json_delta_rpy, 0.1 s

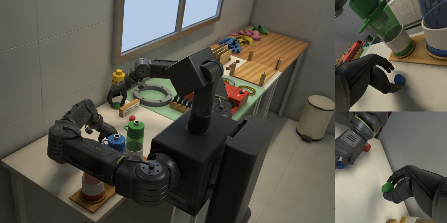R 539 -252 948, 1 0 -100, 77 63 1, 22, tips 13 22 104, 20 57 105, 5 58 105, -8 35 48, -18 34 43. L 457 -100 845, 0 0 -100, 64 77 0, 38, tips 13 -14 104, 19 -65 106, 5 -65 105, -9 -34 55, -18 -33 50. Base. Camera -254 817 1736, 39 -77 -51, -85 -52 13

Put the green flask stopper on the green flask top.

{"right": {"position": {"x": -16.9, "y": 11.4, "z": 10.7}, "rotation": {"roll": 0.1, "pitch": 0.0, "yaw": 3.9}, "grip": 0.09}}
